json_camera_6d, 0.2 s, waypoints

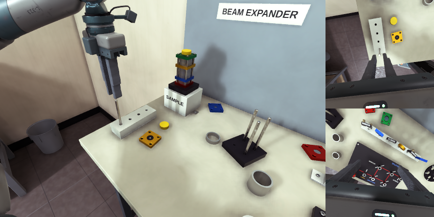R 466 99 133, 0 82 57, 92 22 -32, 128. L -147 -51 478, 1 82 57, 72 39 -57, 23. Base. Head 23 35. Camera 397, 0 -82 -57
{"right": {"position": [0.466, 0.099, 0.133], "rotation": [0.391, -0.524, 0.757, 0.920, 0.224, -0.321], "gripper": 0.128}, "left": {"position": [-0.147, -0.051, 0.478], "rotation": [0.694, -0.417, 0.587, 0.720, 0.393, -0.573], "gripper": 0.023}, "base": [0.000, 0.000, 0.000], "head": [0.402, 0.605]}

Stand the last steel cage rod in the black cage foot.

{"right": {"position": [0.466, 0.099, 0.133], "rotation": [0.391, -0.524, 0.757, 0.920, 0.224, -0.321], "gripper": 0.128}, "left": {"position": [-0.148, -0.047, 0.480], "rotation": [0.693, -0.416, 0.588, 0.721, 0.395, -0.570], "gripper": 0.023}, "base": [0.000, 0.000, 0.000], "head": [0.401, 0.605]}
